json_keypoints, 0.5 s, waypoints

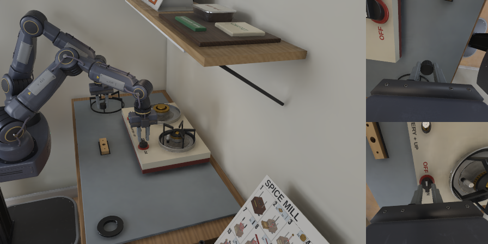R 571 -281 125, 0 0 -100, 100 0 0, 23. L 445 84 118, 0 0 -100, -100 -6 0, 31. Base. Camera 335 -1343 827, 31 81 -50, 94 -34 4
{"right": {"points": [571.2, -281.4, 245.1, 549.5, -280.9, 125.2, 592.1, -281.1, 125.1]}, "left": {"points": [445.7, 83.9, 238.1, 419.8, 82.7, 118.2, 470.6, 85.8, 118.0]}, "base": [0.0, 0.0, 0.000]}

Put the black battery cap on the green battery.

{"right": {"points": [532.6, -336.9, 267.4, 489.3, -360.6, 147.8, 581.3, -330.4, 147.7]}, "left": {"points": [507.6, -22.0, 260.4, 485.6, -25.0, 140.4, 529.9, -20.1, 140.4]}, "base": [0.0, 0.1, 0.000]}
